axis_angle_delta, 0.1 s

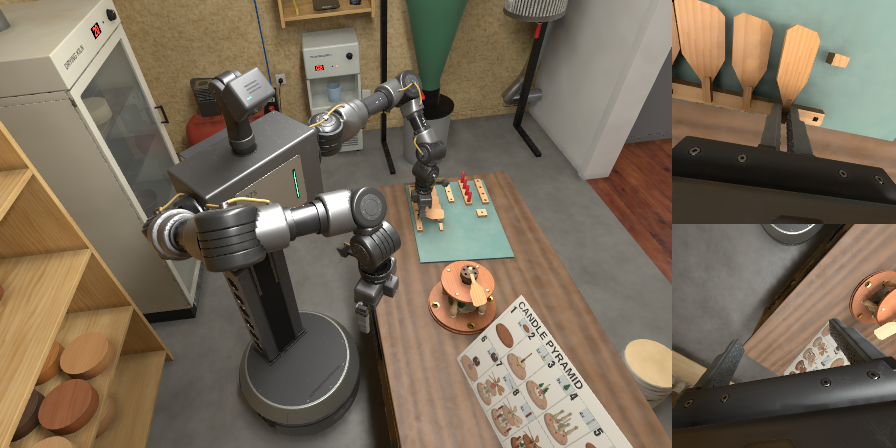R 520 -44 421, 0 0 -100, -26 97 0, 110. L 218 586 55, 0 -1 -100, 70 -71 0, 9. Base. Camera 867 -446 1219, -53 47 -71, 72 69 -8

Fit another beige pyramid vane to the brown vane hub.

right position: 0.0 0.0 0.0
left position: 0.3 -0.3 1.0; rotation: 0.08 -0.99 0.09 0.1; gripper: 0.0
base: 0.0 0.0 0.0
